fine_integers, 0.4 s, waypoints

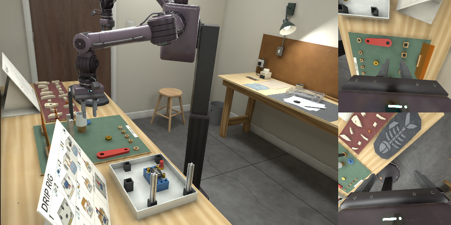R 504 -182 393, 0 0 -100, 0 -100 0, 110. L 344 511 201, 0 1 -100, 82 58 0, 30. Base. Camera -58 1468 655, 8 -92 -39, -99 -12 8
50421,-18233,39313,31405,-3,-31,11000,34381,51085,20150,-14396,-27859,-45,2957,0,0,0

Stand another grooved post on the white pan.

50468,-18262,39288,31419,-1,-43,11000,43772,47091,18314,-14401,-27865,-65,2957,-1,-14,-2
